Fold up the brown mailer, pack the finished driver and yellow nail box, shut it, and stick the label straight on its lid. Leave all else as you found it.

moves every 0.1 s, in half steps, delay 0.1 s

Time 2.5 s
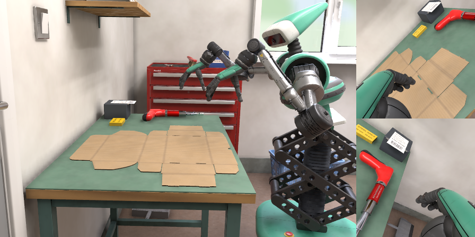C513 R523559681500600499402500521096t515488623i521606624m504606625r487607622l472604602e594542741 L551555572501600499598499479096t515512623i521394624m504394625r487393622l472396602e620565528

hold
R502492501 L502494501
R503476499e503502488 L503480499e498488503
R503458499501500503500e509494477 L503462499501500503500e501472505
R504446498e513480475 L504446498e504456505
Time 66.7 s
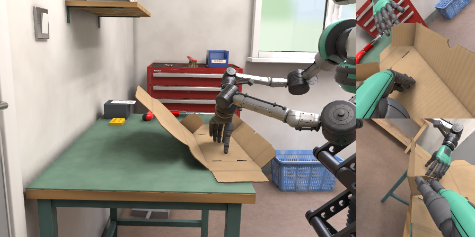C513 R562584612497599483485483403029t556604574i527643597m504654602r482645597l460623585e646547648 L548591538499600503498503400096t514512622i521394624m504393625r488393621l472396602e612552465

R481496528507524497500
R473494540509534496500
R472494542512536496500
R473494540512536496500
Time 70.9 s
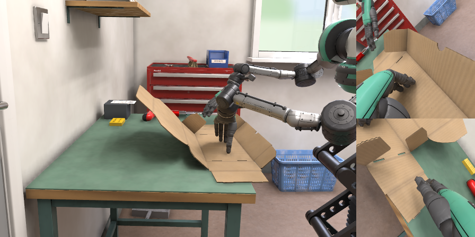C513 R560583625512599506410514458029t556604574i527643597m505653602r482645597l460623585e655539657 L552591538499600503487502401096t515509622i521394624m505391626r488393621l472396602e612551465

hold
Lm499500500
hold
Lm499501501
Lt503499501
Lm500502501
hold
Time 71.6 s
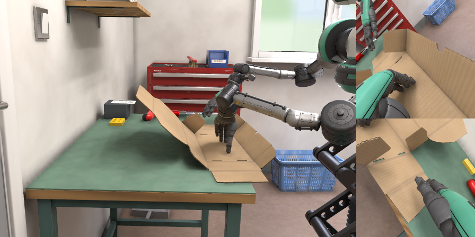C513 R560583625512599506410514458029t556604574i527643597m505653602r482645597l460623585e655539657 L552591538499600502486502401096t515510622i521394624m504392625r488393621l472396602e611551465

Lm500502501
hold
hold
Lt504498500m499503502
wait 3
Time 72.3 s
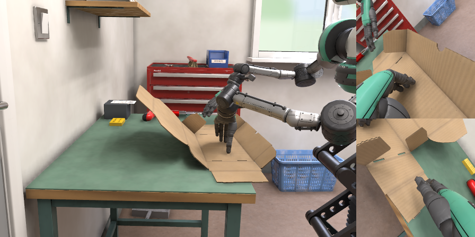C513 R560583625512599506410514458029t556604574i527643597m505653602r482645597l460623585e655539657 L552591538499600502486502401096t515510622i521394624m504392625r488393621l472396602e611551465

Lm499504501
Lm499505501
hold
hold
Lm500506502
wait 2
R455510501500494500500 L502512497
R411520500500488500500 L502506497m499507502
R392528498500484500500 L500498496
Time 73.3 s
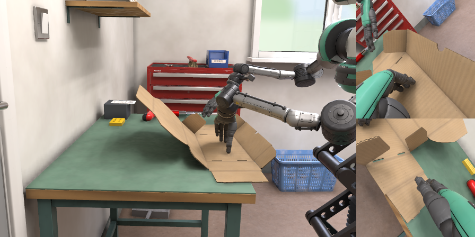C513 R555584625512599506411514456029t556604574i527643597m505653602r482645597l460623585e647542653 L552591538499600503486502401096t517509622i521394624m503392625r488393621l472396602e612552465

R403530498500486500500 L497494493497498498500m501507501
R444532499 L487492494498486499500t499501501
R484532500 L476494497498474499500t497503501
R506530501 L471494499500466500500m500497499
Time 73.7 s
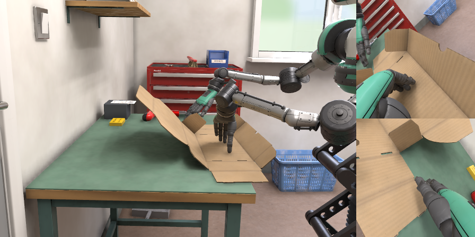C513 R539591625513599507415515449029t556604574i527643597m505653602r482645597l460623585e635544645 L550590537501600502493502400096t518509623i521394624m504399627r488393621l472396602e611551465

R513522501 L471496499499468502500t498502500m500495499
R525512501 L480500498m500495499
R539506500500502500500 L494500499
R545502499500506500500m500500501 L503498499500504500500
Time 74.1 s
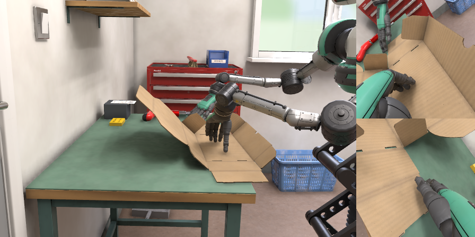C513 R543594625512599507415514449030t556604574i527643597m504654600r482645597l460623585e641545647 L545590537500600501510501400096t516512623i521394624m504394626r488393621l472396602e611551465

R544502496500508500500m500499502 L505498499500508500500
R542502497501510498500 L505500499500510500500
R538500495499510497500m500497503 L507502497500510500500
R528496496499508497500m500497504 L505502496500510500500
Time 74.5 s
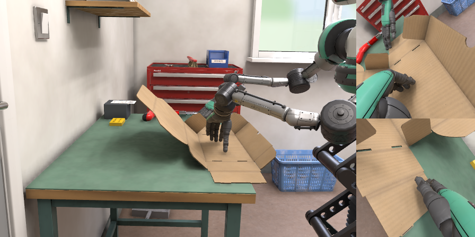C513 R552594624512599506412513455030t556604574i527643597m504655600r482645597l460623585e649545651 L546590537500600501504501400096t516512623i521394624m504394625r488393621l472396602e611551465

R518490497501506498500 L504502498500508500500
R505478499m500497503 L502504501
R502466501m500499501 L502508501
R514454499m500501499 L500516500
